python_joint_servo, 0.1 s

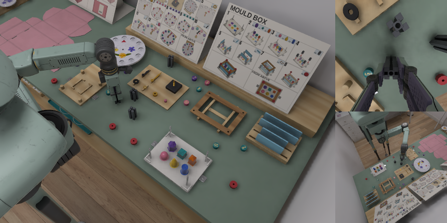R joints -84 95 82 127 81 93 -9, 582 128 53, 0 0 -100, -57 -82 0, 23. Torso joints 618. Base. Camera 113 -516 987, 46 36 -81, 61 -79 0
arm.servo_j([-1.465, 1.663, 1.436, 2.221, 1.415, 1.620, -0.154])
arm.gripper.move(0.023)
torso.move(0.618)
base.move(0.000, 0.000, 0.000)

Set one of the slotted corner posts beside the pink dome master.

arm.servo_j([-1.465, 1.671, 1.422, 2.218, 1.401, 1.627, -0.154])
arm.gripper.move(0.000)
